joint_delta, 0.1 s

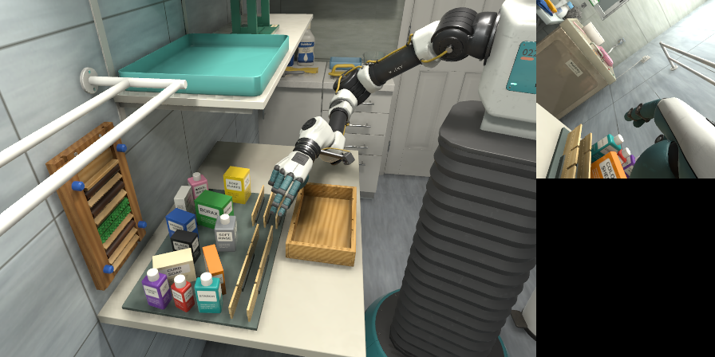R joints -23 54 110 -4 -16 40, 460 -412 179, 56 -15 -82, 82 27 51, 96, tips 15 -12 123, 24 105 124, 6 106 125, -10 40 67, -21 39 59. Torso joints 437. Base. Camera 1049 -59 696, -70 -47 -54, -54 84 -2

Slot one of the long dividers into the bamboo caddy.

R483510493548448587500t500500500i500500500m499500500r500500500l500500500 B500500500
